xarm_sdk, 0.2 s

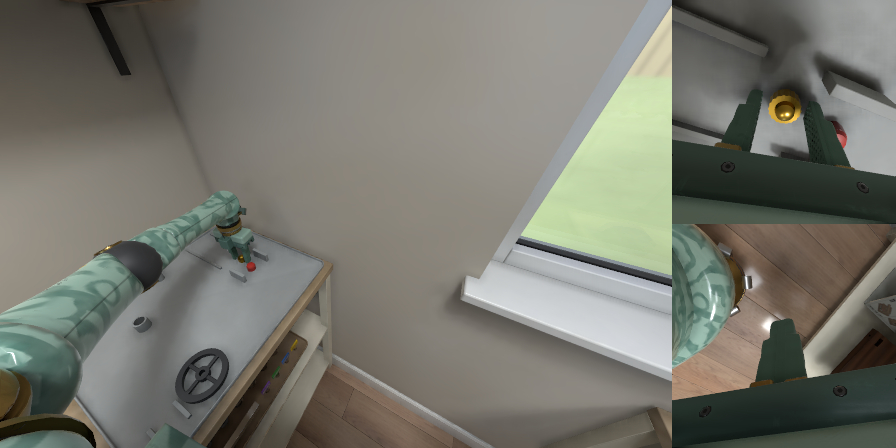R 151 -290 466, 19 -5 -98, 66 -73 17, 0. L 532 514 859, 0 0 -100, 2 -100 0, 40. Base. Head 20 38. Camera 136 30 1420, 74 27 -61, 34 -94 0
right.set_servo_cartesian([150.7, -289.6, 465.9, 170.3, -6.4, 43.1])
right.set_gripper_position(0)
left.set_servo_cartesian([531.9, 514.2, 858.5, 180.0, 0.1, 0.9])
left.set_gripper_position(313)
base.move(0.0, 0.0, 0.0)
head.move(20.0, 37.9)

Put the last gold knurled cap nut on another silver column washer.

right.set_servo_cartesian([150.8, -289.6, 465.8, 170.4, -6.4, 43.1])
left.set_servo_cartesian([531.8, 514.3, 859.0, 180.0, 0.0, 0.9])
left.set_gripper_position(301)
base.move(0.2, -0.1, 0.0)
